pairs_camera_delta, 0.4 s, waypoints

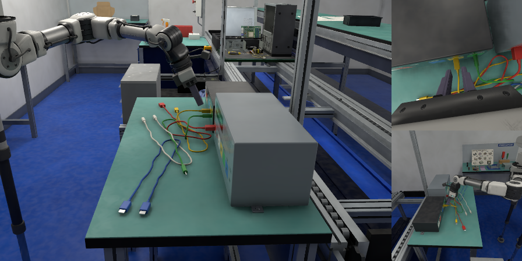R 11 -101 1174, 42 83 38, 9 37 -92, 23. Base. Camera 428, 2 -93 -37

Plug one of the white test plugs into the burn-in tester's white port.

position x=-51 y=-6 z=-1 rotation rx=+0.4 ry=-25.9 rz=-9.4 grip=-1 | base forward=+0 left=+0 turn_left=+0.0
